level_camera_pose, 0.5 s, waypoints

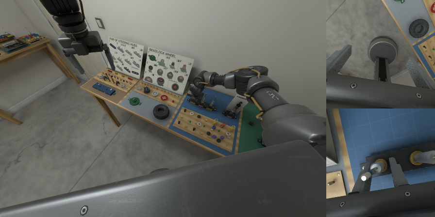R 257 679 587, 20 90 39, 88 0 -47, 34. L -264 262 384, 0 100 0, 98 0 20, 110. Base. Camera 722, 0 81 58, 100 0 0
R564670397520590539588500453034 L434566346500600500598500520110 B500500500

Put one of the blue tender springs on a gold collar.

R564666374512590542596500472034
